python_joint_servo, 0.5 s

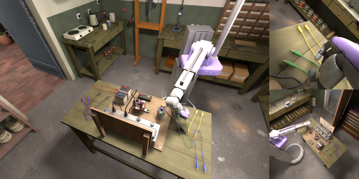R joints 28 83 154 -151 104 64, 569 -194 926, -9 -3 -100, -2 100 -3, 11, tips 17 26 104, 18 67 105, 7 36 86, -8 31 78, -18 32 71. Torso joints 706. Base. Camera 1117 -471 1762, -69 -9 -72, -11 99 -2
arm.servo_j([0.496, 1.447, 0.154, -2.636, 1.820, 1.116])
arm.gripper.move(0.011)
arm.move_thumb(0.017, 0.026, 0.104)
arm.move_index(0.018, 0.067, 0.105)
arm.move_middle(0.007, 0.036, 0.086)
arm.move_ring(-0.008, 0.031, 0.078)
arm.move_little(-0.018, 0.032, 0.071)
torso.move(0.706)
base.move(0.000, 0.000, 0.000)

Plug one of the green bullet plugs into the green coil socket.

arm.servo_j([0.458, 1.339, 0.189, -2.718, 1.893, 1.116])
arm.gripper.move(0.006)
arm.move_thumb(0.017, 0.030, 0.103)
arm.move_index(0.018, 0.064, 0.104)
arm.move_middle(0.006, 0.036, 0.086)
arm.move_ring(-0.008, 0.031, 0.077)
arm.move_little(-0.018, 0.032, 0.070)
